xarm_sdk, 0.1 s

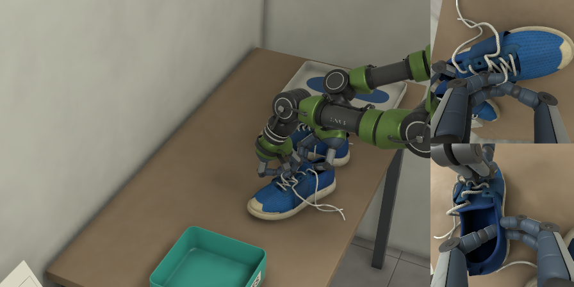R 484 17 55, 37 56 -74, 83 -56 0, 0, tips 0 -10 129, 12 5 129, -12 9 131. L 517 96 79, -12 -31 -94, 74 60 -29, 0, tips 0 2 128, 12 -4 130, -12 -1 129. Base. Camera 23 1438 1213, 37 -72 -59, -89 -45 -1
right.set_servo_cartesian([484.0, 17.2, 55.3, -179.8, -41.9, 56.1])
right.set_gripper_position(3)
right.move_thumb(0.0, -10.2, 128.5)
right.move_index(11.5, 5.3, 128.8)
right.move_middle(-11.5, 9.5, 130.5)
left.set_servo_cartesian([516.6, 96.1, 79.1, -162.8, 8.9, 131.8])
left.set_gripper_position(0)
left.move_thumb(0.0, 1.9, 128.0)
left.move_index(11.5, -4.1, 129.9)
left.move_middle(-11.5, -0.5, 129.1)
base.move(0.0, 0.0, 0.0)

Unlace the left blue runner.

right.set_servo_cartesian([482.7, 16.7, 48.6, -180.0, -41.9, 56.1])
right.set_gripper_position(4)
right.move_thumb(0.0, 5.2, 117.7)
right.move_index(11.5, -4.4, 122.6)
right.move_middle(-11.5, -3.8, 123.0)
left.set_servo_cartesian([513.6, 101.5, 84.6, -162.8, 8.9, 131.8])
left.move_thumb(0.0, -13.3, 115.3)
left.move_index(11.5, 10.0, 121.0)
left.move_middle(-11.5, 9.7, 121.7)
base.move(0.1, 0.1, 0.0)
